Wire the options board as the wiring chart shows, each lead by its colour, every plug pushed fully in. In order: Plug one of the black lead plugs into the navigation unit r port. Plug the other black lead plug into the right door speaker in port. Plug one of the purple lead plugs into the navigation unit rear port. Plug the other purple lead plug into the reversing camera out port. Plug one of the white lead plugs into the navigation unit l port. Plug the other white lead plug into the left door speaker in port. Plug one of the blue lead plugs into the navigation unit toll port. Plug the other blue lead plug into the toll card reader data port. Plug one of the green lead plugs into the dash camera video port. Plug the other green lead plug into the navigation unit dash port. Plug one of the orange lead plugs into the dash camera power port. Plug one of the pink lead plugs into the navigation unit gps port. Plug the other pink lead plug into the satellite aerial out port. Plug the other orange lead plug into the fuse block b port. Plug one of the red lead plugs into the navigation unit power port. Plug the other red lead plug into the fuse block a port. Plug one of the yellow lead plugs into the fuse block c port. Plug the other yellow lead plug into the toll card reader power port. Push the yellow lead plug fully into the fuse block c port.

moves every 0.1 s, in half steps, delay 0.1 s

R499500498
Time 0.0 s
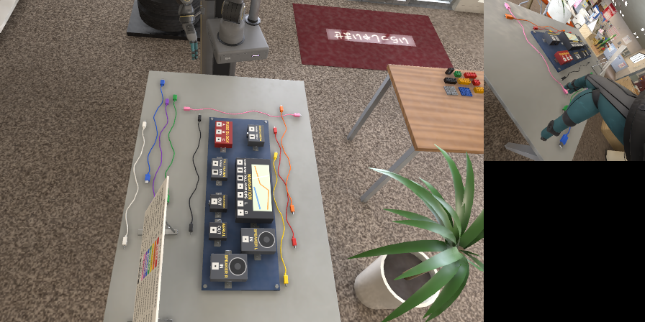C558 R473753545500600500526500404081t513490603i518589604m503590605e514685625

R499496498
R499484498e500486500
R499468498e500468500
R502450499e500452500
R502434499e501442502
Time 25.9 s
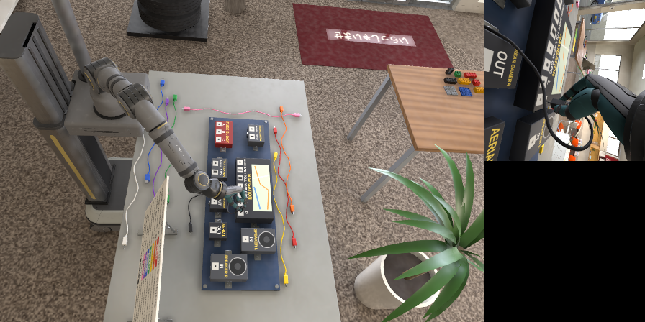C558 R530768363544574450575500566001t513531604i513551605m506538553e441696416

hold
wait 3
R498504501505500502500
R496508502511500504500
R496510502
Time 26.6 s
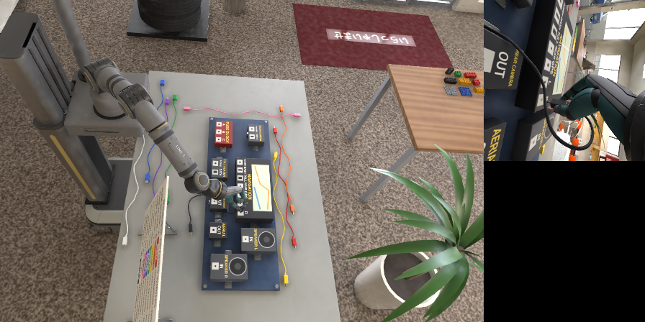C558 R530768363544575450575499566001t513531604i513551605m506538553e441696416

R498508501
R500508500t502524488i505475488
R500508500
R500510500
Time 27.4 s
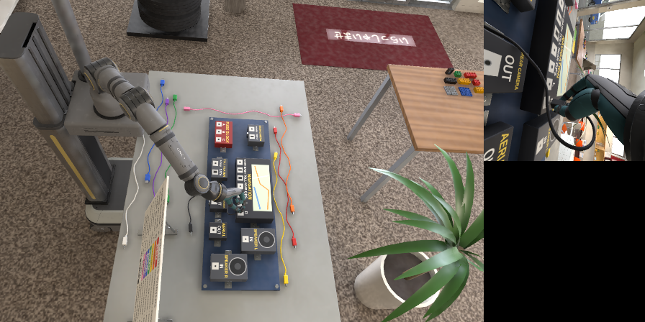C558 R530771363543577453575498566001t513531604i513551605m506538553e442699416

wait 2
R500506500t503529485i506471484
R499512498t503530484i506470483e497510493
R497516497t504531484e496512491
R496520495i506469483e496514491
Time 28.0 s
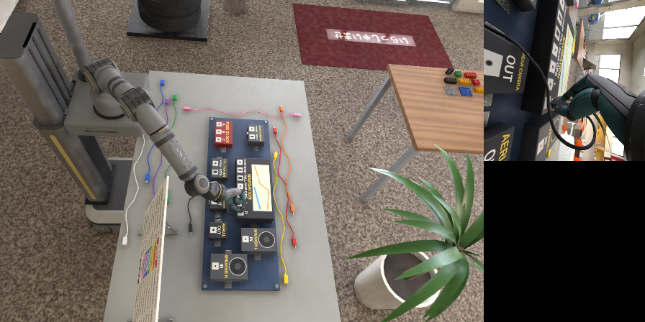C558 R530772363543577453575498566001t512531604i513551605m506538553e442699416

R495524493e497516493
R495524493
R495524493
R496526495
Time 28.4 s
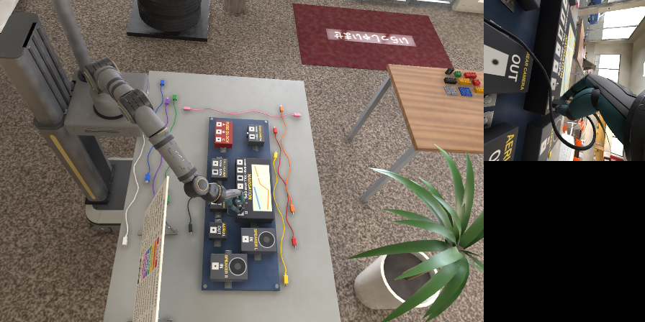C558 R529773363544577453575497566000t511532604i513552605m506538553e441701415

hold
hold
Rt508528485
hold
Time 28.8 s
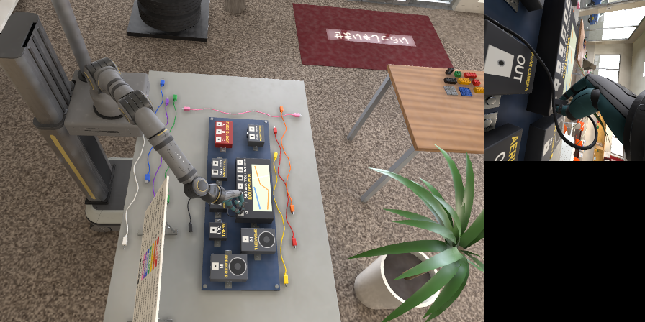C558 R529775363544577453575497566000t510533603i513552605m506538553e441702414

hold
R498508496t504515494i503482493
R499504498t499500500i500499500
Rt500499500i500501500
R502504499t500498500i500501500
Rt500498500
Rt500497500i500501500
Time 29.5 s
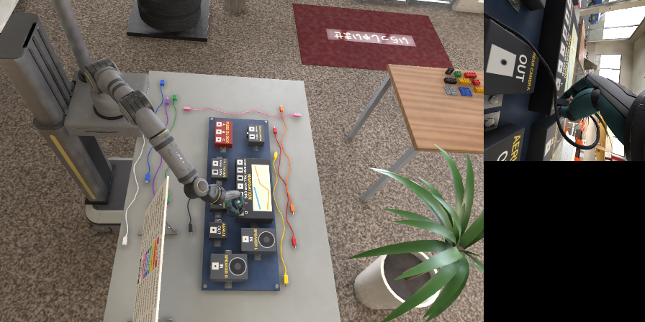C558 R529775363543577453575498566003t510531604i513556606m506538553e441702414

Rt500497500i500502499
hold
hold
R499496503t501496500i500499500m500499503
R489480514t502496501i500497501m500499506
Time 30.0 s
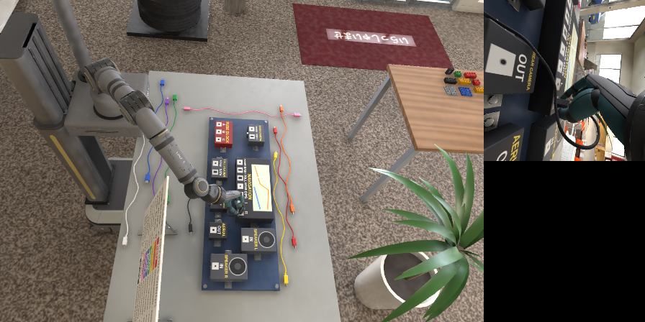C558 R529775363543577453575498566008t509528604i513558605m506538553e441702414

R477460528t503492501i500501501m500499506
R467440543502502499500i500502500m500500503
R461428559506502499500m500500502
R466428581522510495500m500500502
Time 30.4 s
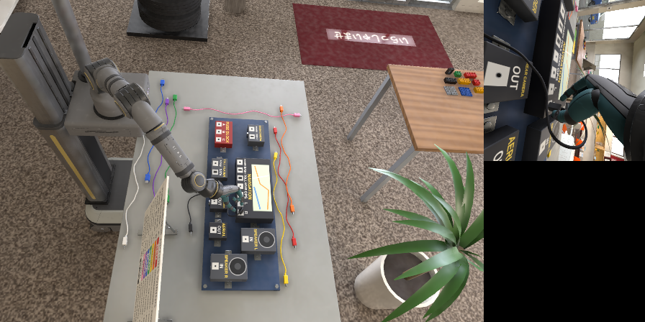C558 R526770367543577453576497565014t512521604i513558606m506537559e439695416

R477434600535516491500
R483448606548524485500m500500502e451430522
R490460601555530482500
R491472589560536482500m500500502
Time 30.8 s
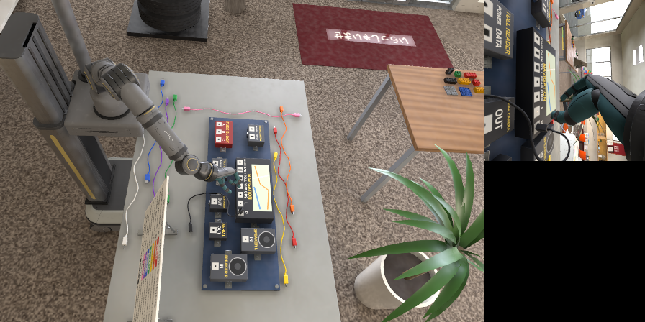C558 R522760381544582463580483557016t512520604i513559605m506536561e432681420

R494480579562538481500
R495488572560540482500
R494492566560542482500
R494494562558542483500
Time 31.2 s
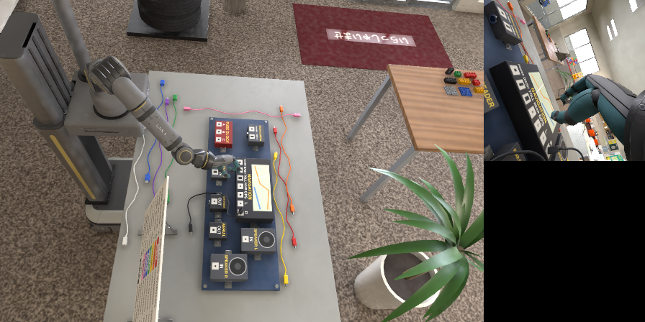C558 R521757394547586480586461532016t512519604i513559605m506536563e426676421

R495498559559544485500
R495500557557544486500
R496502554557546486500
R495506553555548486500
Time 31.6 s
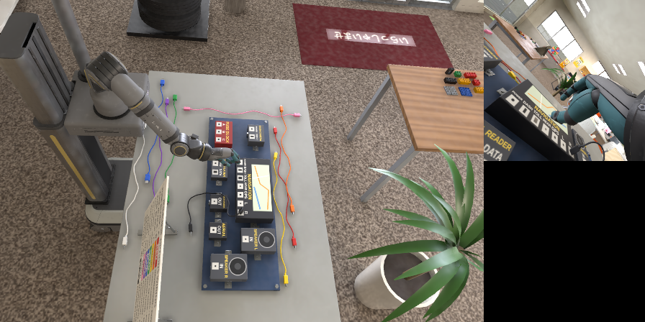C558 R521757403551586495586449498016t512519605i513559605m506536563e424674423

R495508553555548486500
R495510553553550485500
R494512551553550485500
R494514551551552486500
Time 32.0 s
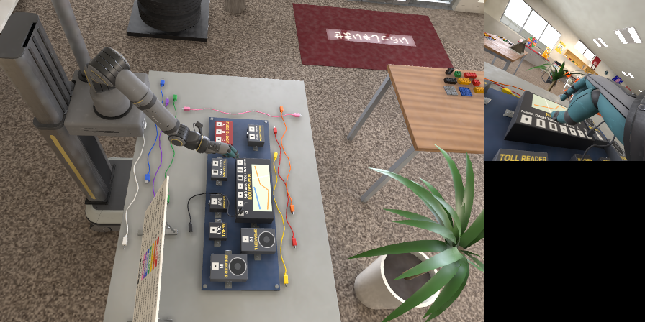C558 R520758410557582505579448467016t512519605i513559605m506536563e426672425

R494514551549554487500
R494516551547556488500
R493518553547556488500
R493520553544558487500e536516512
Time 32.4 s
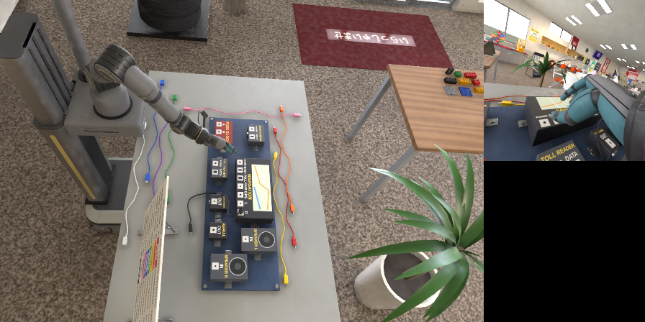C558 R520759419566575509559457432016t512519605i513559605m506536563e429672428

R493522553544558485500
R493524553541560484500
R495526553539560485500
R494526551537562484500
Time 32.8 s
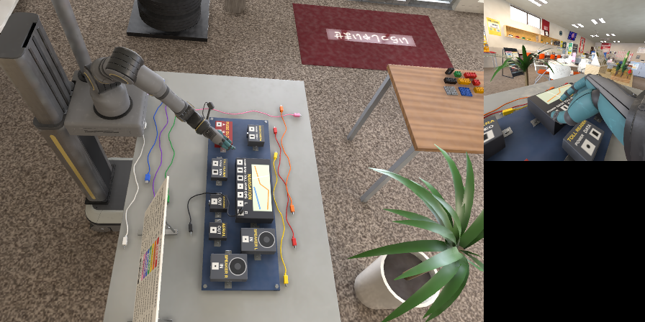C558 R519762427574567505532471410016t512519605i513559605m506536563e435674430

R495526548535560485500
R494524542528552485500
R495518533521542488500
R496512521514528492500
